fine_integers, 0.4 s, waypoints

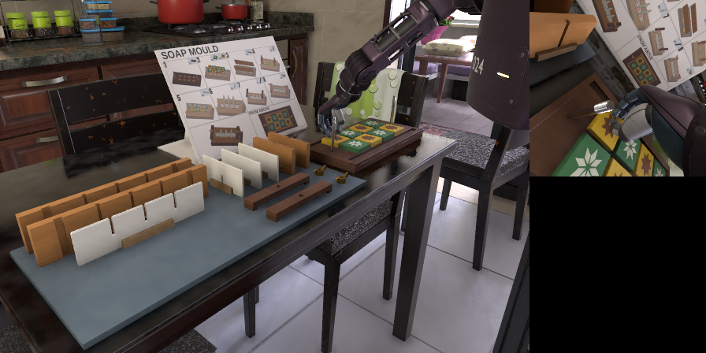R 216 -569 811, -20 -8 -98, 77 -63 -11, 9, tips 15 35 100, 17 52 102, 3 60 103, -10 62 101, -23 65 91. Base. Camera 349 471 1166, 4 -91 -42, -100 -4 -1
21575,-56936,81062,-27938,-13495,3400,853,1470,3479,9968,1715,5220,10221,326,5964,10301,-1037,6196,10133,-2266,6500,9136,0,0,0

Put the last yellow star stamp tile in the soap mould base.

21378,-56833,80764,-27894,-13482,3427,5482,1274,363,10459,1780,7253,10579,322,7280,10523,-1041,7078,10187,-2267,7012,9137,5,10,0
